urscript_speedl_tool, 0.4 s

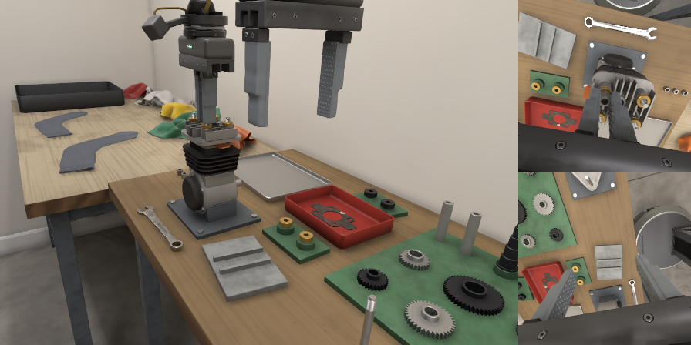R 38 73 357, 0 100 0, -84 0 -54, 76. L -83 137 595, 0 100 0, -52 0 85, 12. Base. Camera 339, 1 37 93, 100 -3 0

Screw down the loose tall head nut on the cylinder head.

speedl(in_tool([0.000, 0.000, 0.000, 0.00, 0.00, 0.00]), a=5) # right
rq_move(80) # right
speedl(in_tool([-0.001, -0.002, 0.001, 0.00, 0.00, 0.00]), a=5) # left
rq_move(192) # left
set_base([0.000, 0.000, 0.000])
